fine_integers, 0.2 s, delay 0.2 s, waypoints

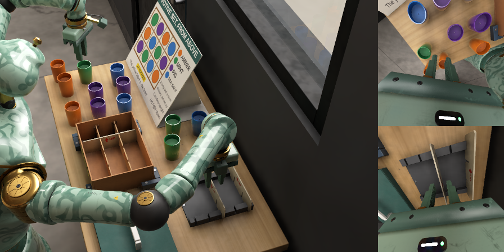R 653 -317 81, -1 -1 -100, 99 -16 -1, 28. L 489 284 169, -1 0 -100, -75 -66 1, 20. Base. Camera 132 -1102 1258, 34 61 -71, 88 -47 2
65309,-31728,8096,23888,20393,-167,2773,48852,28438,16928,28613,-12838,-77,2010,0,0,0

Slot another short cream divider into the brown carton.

65294,-31690,5058,23852,20357,6,2773,48845,28419,16892,28720,-12768,-59,2010,-13,22,-2
